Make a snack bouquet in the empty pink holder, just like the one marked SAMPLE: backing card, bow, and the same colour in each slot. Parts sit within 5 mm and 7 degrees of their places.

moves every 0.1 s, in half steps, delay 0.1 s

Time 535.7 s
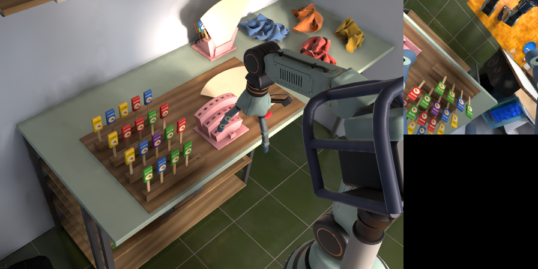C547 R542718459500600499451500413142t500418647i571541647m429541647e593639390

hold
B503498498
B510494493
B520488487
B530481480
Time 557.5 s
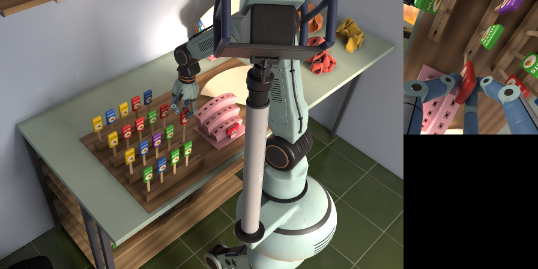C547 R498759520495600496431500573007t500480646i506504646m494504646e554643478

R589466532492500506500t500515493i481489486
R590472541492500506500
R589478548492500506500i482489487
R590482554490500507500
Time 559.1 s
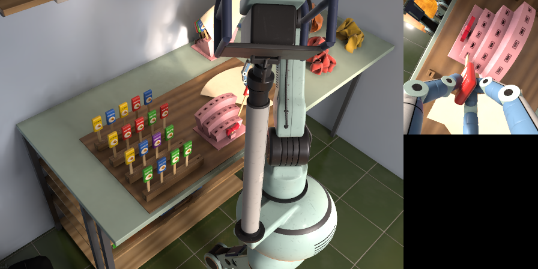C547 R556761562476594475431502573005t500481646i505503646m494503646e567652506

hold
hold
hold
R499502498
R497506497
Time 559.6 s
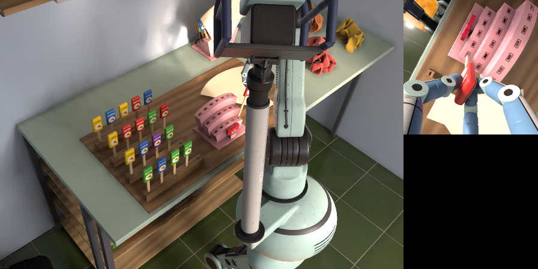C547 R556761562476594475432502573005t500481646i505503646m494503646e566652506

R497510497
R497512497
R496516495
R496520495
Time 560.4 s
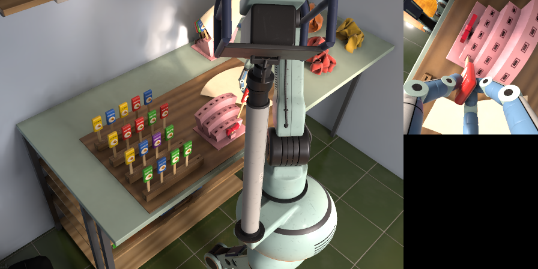C547 R554769560476594475431502572005t500481646i505503646m494503646e566654509

hold
hold
hold
R500500500498500501500t500508497i490494494m509495494
Rt500501500i499500500m501500500
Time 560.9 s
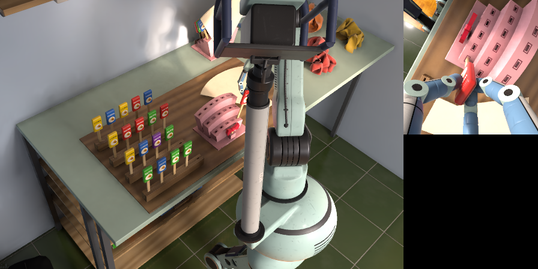C547 R554770560476594475431502572006t500481646i505503646m494503646e565654509

Rt500498500i502501500m498501500
Rt500496500i504502500m497502500
Rt500490500i514507500m487507500
Rt500489500i514507500m487507500
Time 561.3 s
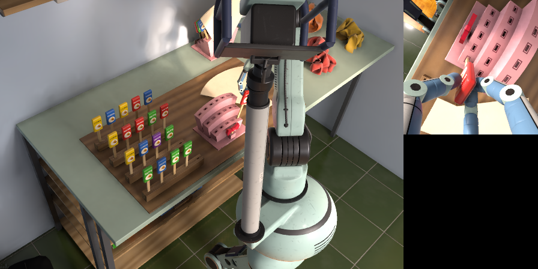C547 R554770560476594474431502572013t500477646i508505646m492505646e566654509

Rt500495500i511506500m489506500
Rt500503500
Rt500506500
R503498501i501501500
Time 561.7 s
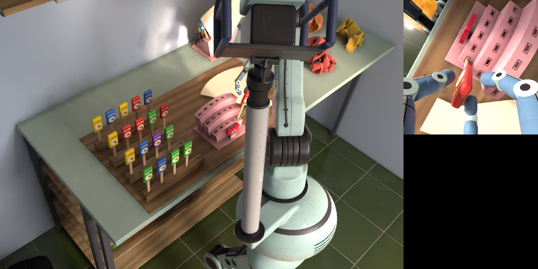C547 R554770560476594474431502572035t500471647i521512646m480512646e566654509

R503490503
R504480505t500501500
R498468501
R487458490
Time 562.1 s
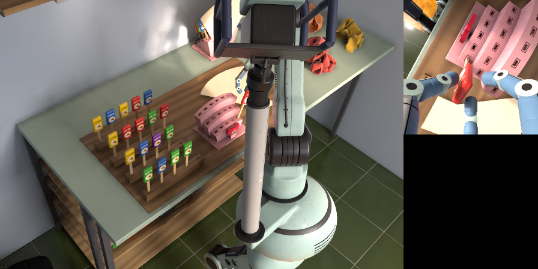C547 R554767560476594474431502572034t500475647i521512646m479512646e566653508

R462460473502500499500
R436472454505500496500
R417486443506500493500
R411494439507500492500
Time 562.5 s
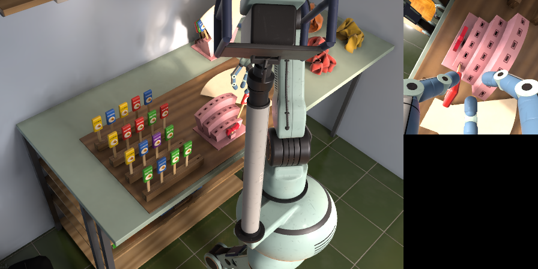C547 R545760553478595477431502572033t500475647i521513646m479512646e561648496

R411498439508500494500
R413502438508500494500
R413504438507500492500
R411506439509500491500
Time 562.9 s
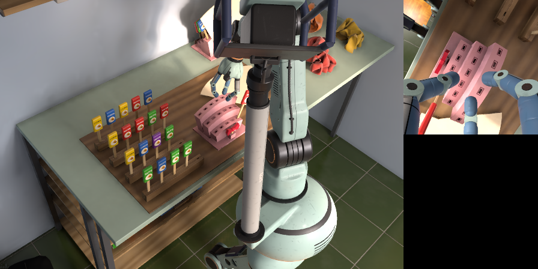C547 R526760540484597483431502572033t500475647i521513646m479512646e558644485

R411508439510500493500
R410508440508500494500
R412508441508500494500
R412508441508500494500
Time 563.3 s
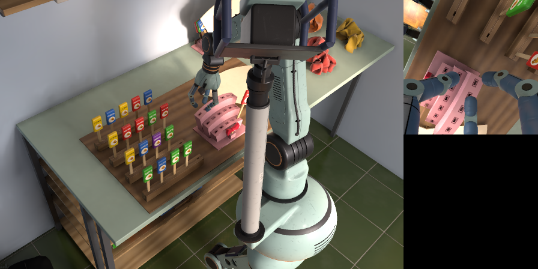C547 R507761527491599490431501572033t500475647i521513646m479512646e554644480

R411510439506500495500
R411510439505500496500
R421518446503500497500
R437534458502500499500
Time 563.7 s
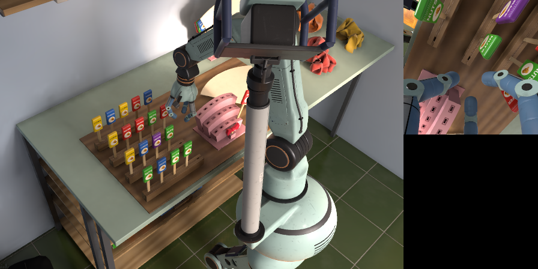C547 R488763514496600496431500572033t500475647i521513646m479512646e546646480

R460544474
R484546489
R497536497
R500518500500500500500
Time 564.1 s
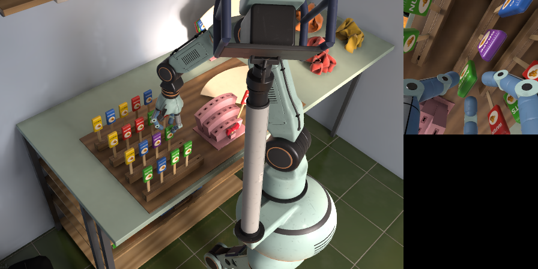C547 R481773509496600496431500572033t500475647i521513646m479512646e539649483

hold
hold
R500500504t500505500i496498500m503498500
R499500507500502500500
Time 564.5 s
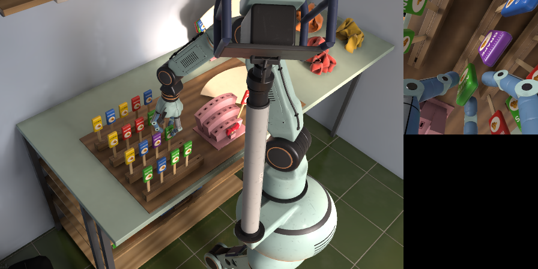C547 R481774509496600497431500572033t500475647i521513646m479512646e538649483

Rt500505500i496498500m503498500
Rt500505500i496497500m503498500
Rt500501500i496497500m503498500
Rt500499500i496497500m503498500
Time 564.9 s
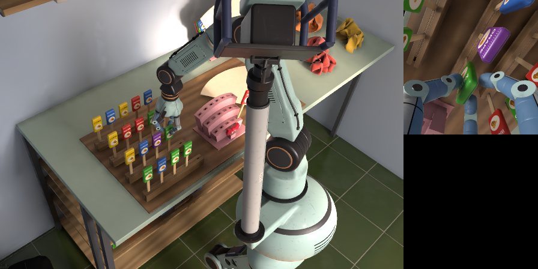C547 R481774510496600496431500573023t500481647i517510647m483510646e538649483

R498500501i496498500m504498500
Ri496498500
Ri496498500m504498500
Ri496497500m504498500
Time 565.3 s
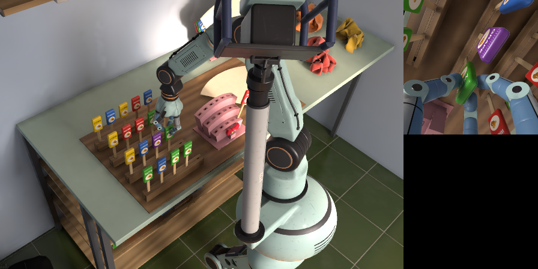C547 R481774510496600497431500573018t500479647i512507647m486508646e538650483

Ri496497500
R500496500i495497500m504498501
R500480500i495497499m504498500
R504460500i499499499m504497500
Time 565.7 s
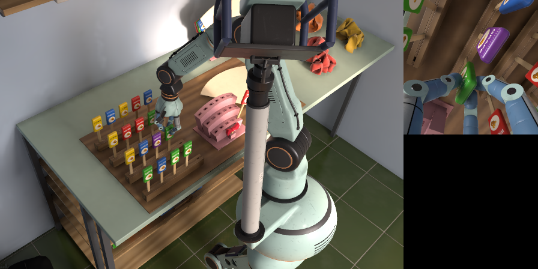C547 R481773510496600497431500573012t500479647i508505647m490506647e539649483

R520446506m505497499
R541440514t500504499i495497498m504498498
R569454526498500501500t500510496i488493493m510494493
R591472536496500502500t500515493i481489488m516490488
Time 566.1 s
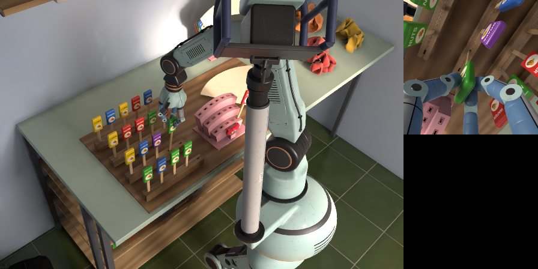C547 R485763511496600497431500573009t500479647i508504647m493504647e547645479

R600482543495500502500t500516492i480489486m518490487
R601486545495500502500
R599488550495500504500
R599490554494500505500
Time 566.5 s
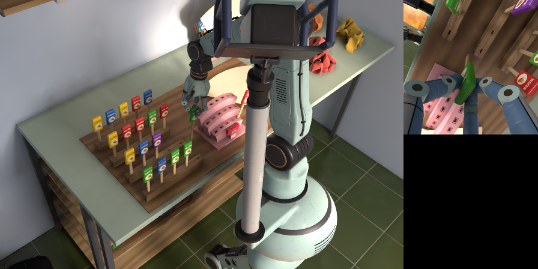C547 R508757521492599492431500573005t500481646i505504646m494504646e560641474

R597492560493500503500
R592494564495500502500
R587496568495500502500
R585498574495500502500
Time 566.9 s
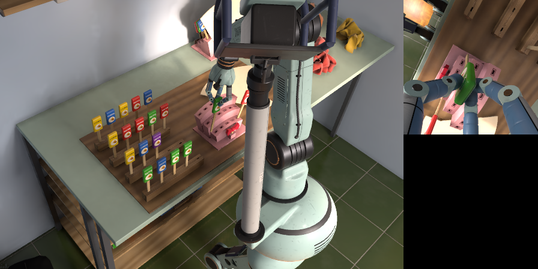C547 R528755534488598487431501573005t500481646i505504646m494504646e561642478

R577502575496500500500
R567506571497500499500
R549512557
R531514539
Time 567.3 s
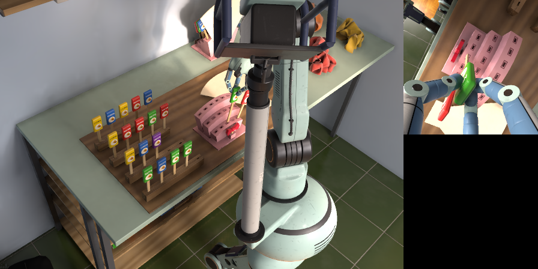C547 R544756549486598484431502573005t500481646i505504646m494504646e562645489

R513512518
hold
R500502500
hold
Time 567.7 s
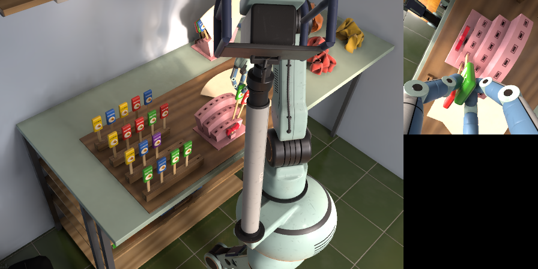C547 R546758553487598484431502573005t500481646i505504646m494504646e562646492

hold
R501502502
R501506502
R498510501
R497512499
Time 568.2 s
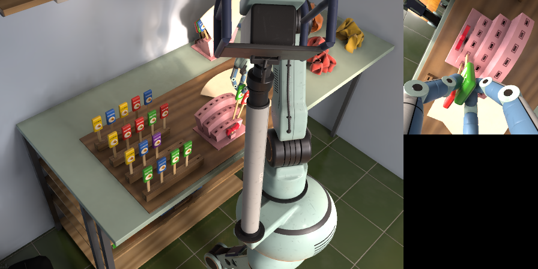C547 R546759553487598484431503573005t500481646i505504646m494504646e562646493

R499516498
R498520496
R498522495503498501500
R496524495
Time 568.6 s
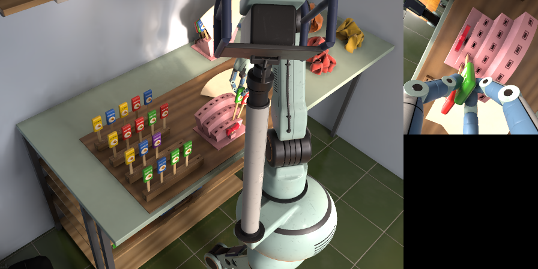C547 R546763552487598484431502573005t500481646i505504646m494504646e561647494

R498522495
R499518498
hold
R500502500
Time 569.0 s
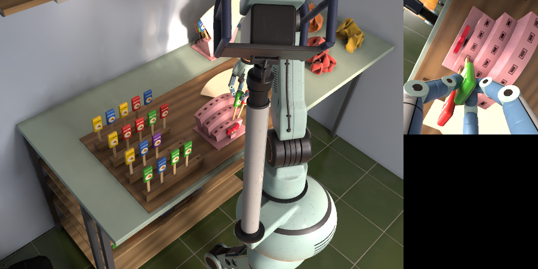C547 R545767552487598485431502572005t500481646i505504646m494504646e561648496

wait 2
Rt500508497i490494494m509495494
Rt500501500i499500500m501500500
Rt500498500i502501500m498501500
Rt500496500i504502500m497502500
Rt500490500i514507500m487507500
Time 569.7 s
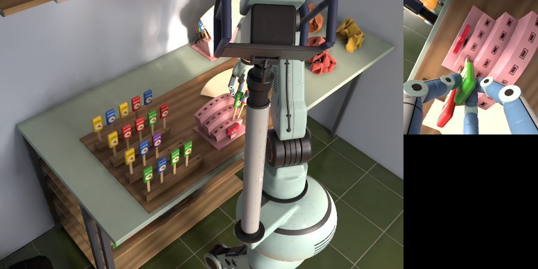C547 R545767552487598485431501572011t500478647i507505647m492505646e561648496

Rt500489499i514507500m487507500
Rt500495500
Rt500503500i506503500m494503500
Rt500506500
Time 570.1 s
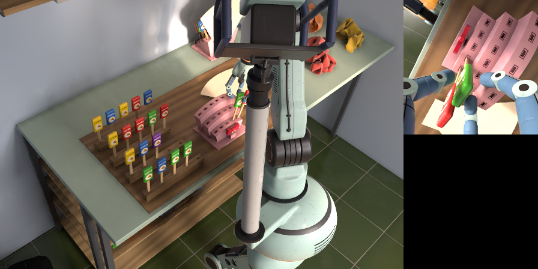C547 R545767552487598485431501572035t500470647i520512647m480512646e561648496

R500498500
R500490500t500502500
R503480501
R496470502
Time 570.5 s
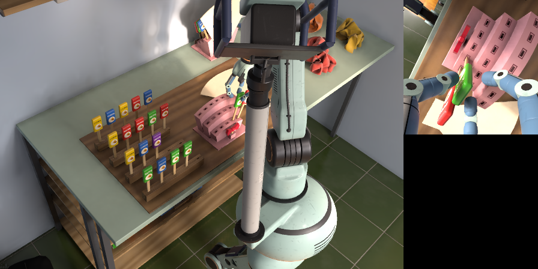C547 R545765552487598485431501572034t500475646i522512647m478512646e561647495

R485458500
R458460495502500499500
R426478487503500497500
R407492483503500497500
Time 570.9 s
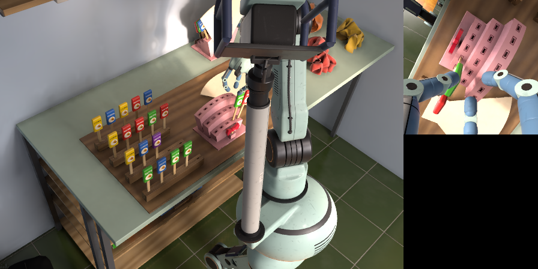C547 R537757550488598487431501572034t500475646i522512647m478512646e560645489

R401498481504500498500
R401502479505500498500
R400504477505500496500
R401506479505500498500
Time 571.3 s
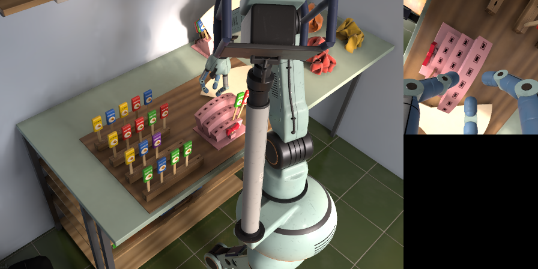C547 R515758546492599490431501572034t500475646i522512647m478512646e554646488

R401508481505500498500
R401510479504500498500
R401512479504502498500
R401514481505502498500
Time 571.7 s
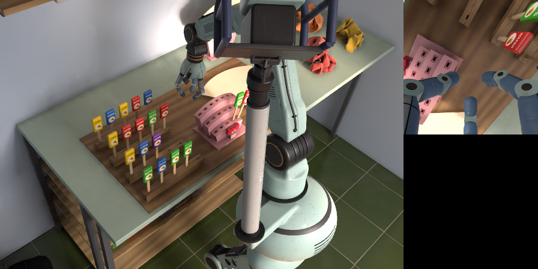C547 R497759542494600493431501572034t500475646i522512647m478512646e548648490

R401518481505500498500
R415530481
R439546486
R466552493
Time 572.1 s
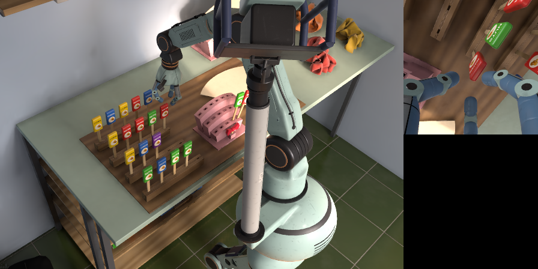C547 R476766537497600496431500573034t500475646i522512647m478512646e535655494

R488548499
R498534501
R502516499
hold
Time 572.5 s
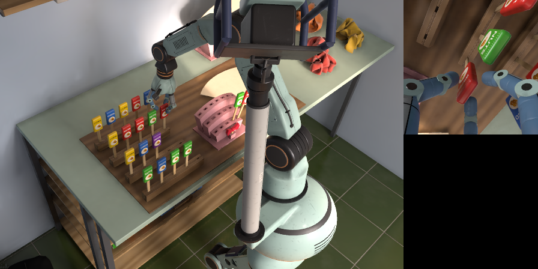C547 R475774537496600496431500573034t500475646i522512647m478512646e531658496

hold
hold
R497500503t500505500i496498500m504498500
R496500506
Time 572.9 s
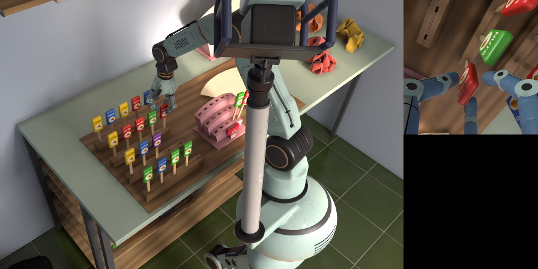C547 R475774537496600496431500572033t500476647i521512647m479512646e531658496

Rt500505500i496498500
R498500501t500505500i495497500m504498500
Rt500502500m504498500
Rt500499500i495497500m504498500
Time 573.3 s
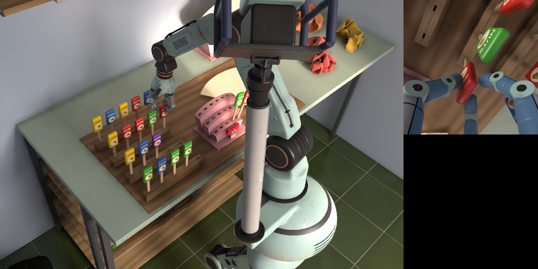C547 R474774538496600496431500572023t500480647i516509647m483510646e531658496

Ri495497500m504498500
Ri495497500m504498501
Ri495497500m504498500
Ri495497500m504497500
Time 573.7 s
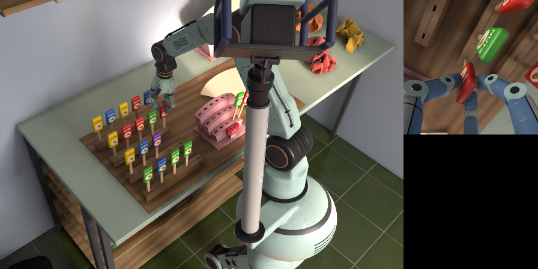C547 R474774538496600496431500572015t500479647i510506647m488507647e531658496

R500498500i495497500m505497500
R500482500i494497500m505497500
R502464499i498499499m505497500
R513446494t500502499i497498498m502499499
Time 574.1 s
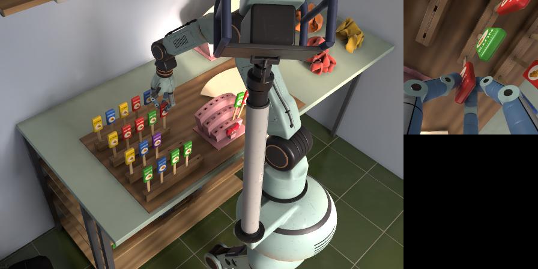C547 R474771538496600496431500572010t500478647i507504648m492505647e532658496

R528438490t500508497i490494493m508495494
R555444482t500514494i483490489m515491489
R580460473499500498500t500517492i480488485m518489486
R593466474m518490487
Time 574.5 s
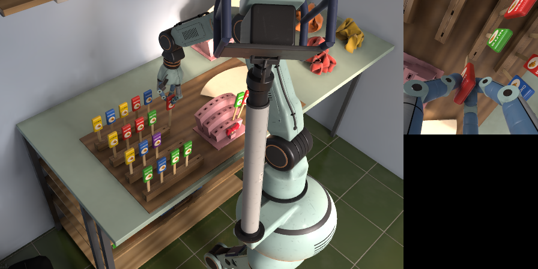C547 R485758534496600496431500572006t500480646i505503646m494503646e543649488

R595470477t500515493i481489486
R594472484
R595472492
R599474502498500496500
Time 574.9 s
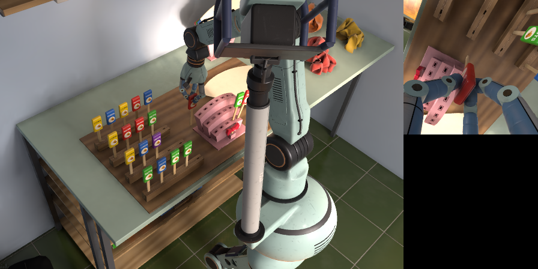C547 R506752531495600496431500572005t500480646i505503646m494503646e557642477

R599480511
R597490525498500496500
R592500535
R580516546
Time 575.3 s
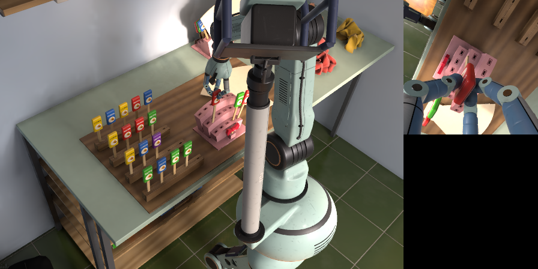C547 R526749535496600495431501572005t500480646i505503646m494503646e563641472

R564530546
R541534538
R522530525
R509520511
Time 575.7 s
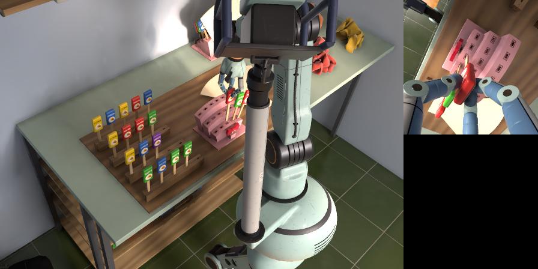C547 R536756543497600495431501572005t500480646i505503646m494503646e561642479

hold
R500502500
hold
hold
hold
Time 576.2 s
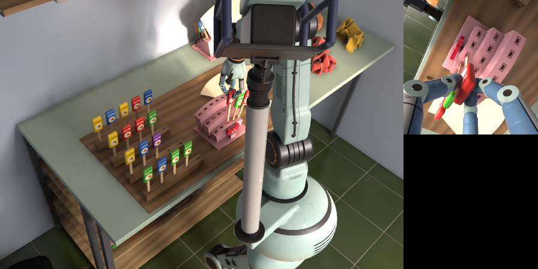C547 R536757543497600495431502572005t500480646i505503646m494503646e561642480

R500502496
R499504494
R498508496
R499512498
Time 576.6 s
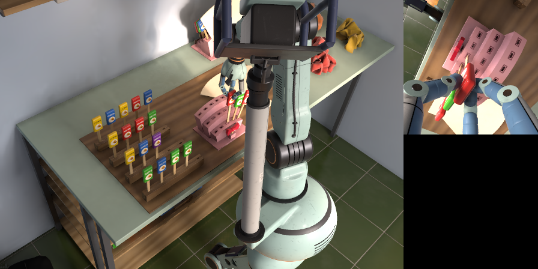C547 R536758542497600495431501572005t500480646i505503646m494503646e561642480

R500516500
R501520502497498499500
R501524502
R500526504498498501500
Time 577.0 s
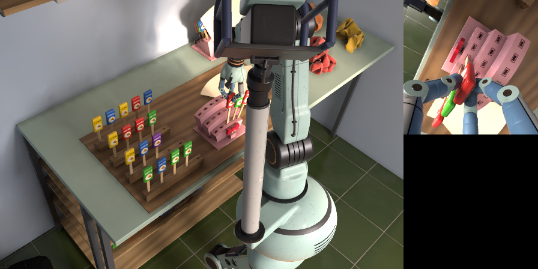C547 R536762543498600494430503572005t500480646i505503646m494503646e559643483

R499522503498498501500
R501518502
R500510500
hold
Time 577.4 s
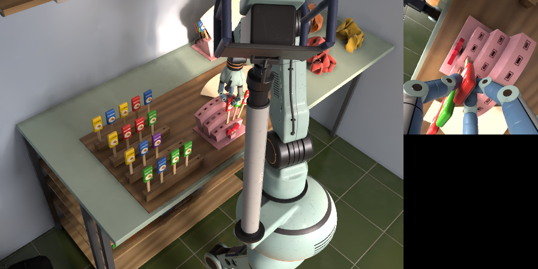C547 R536766543497600493430503571005t500480646i505503646m494503646e558644486

R500500500
hold
Rt500511495i486491490m514493491
Rt500504498i495497497m505497497
Rt500499500i501501500m499500500
Rt500497500i503502500m497502500
Rt500495500i504502500m496502500
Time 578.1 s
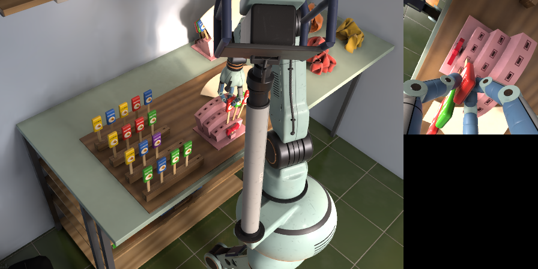C547 R536766543497600493430503571010t500478647i507504647m492504646e558644486

Rt500489500i515508500m487508500
Rt500492500
Rt500499500m490506501
Rt500506500
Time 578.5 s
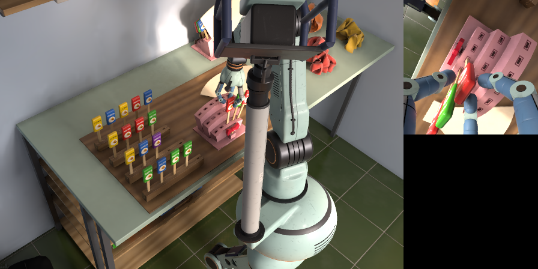C547 R536766543497600493430503571034t500469647i520511647m481511646e558644486

R500498500
R500494500t500503500
R500486500
R499474498
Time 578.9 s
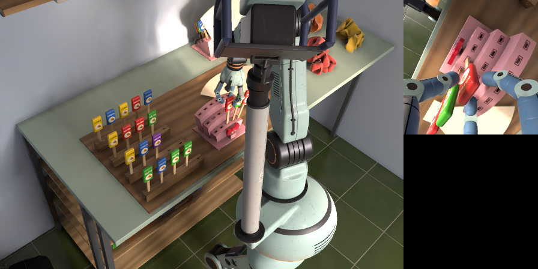C547 R536764543497600493430503571033t500475647i521512647m479512647e559644485

R491462489
R478456475
R460468450
R444488429
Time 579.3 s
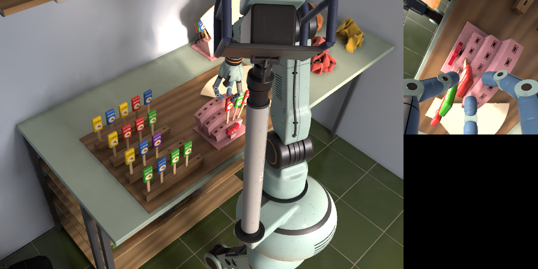C547 R532756537498600494430503571033t500475647i521513647m479512647e561642477

R437502419501500502500
R436510417
R438514416501502502500
R440516415
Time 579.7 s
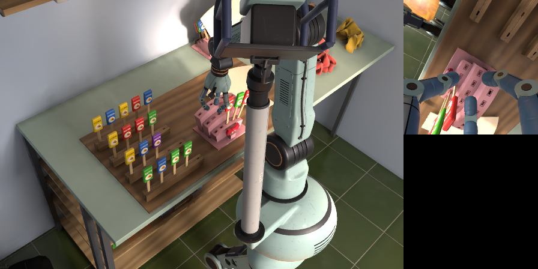C547 R518758519498600495430502572034t500475647i521513647m479512647e563640470

R441516417
R440518415499502503500
R441520417
R444524420499500503500
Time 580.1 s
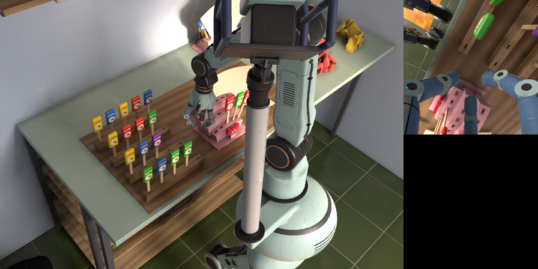C547 R507761504497600496431501572034t500475647i521513647m479512647e563640469

R454536435499500503500
R466548454
R482550475
R494544492
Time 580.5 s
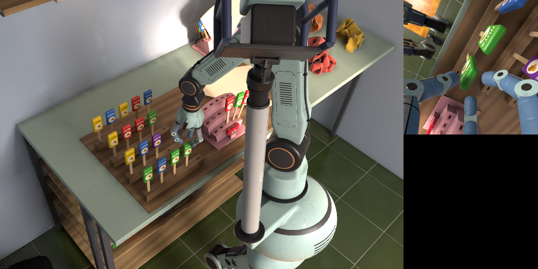C547 R498770491497600497431500572034t500475647i521513647m479512647e554642473

R499526498
hold
hold
hold
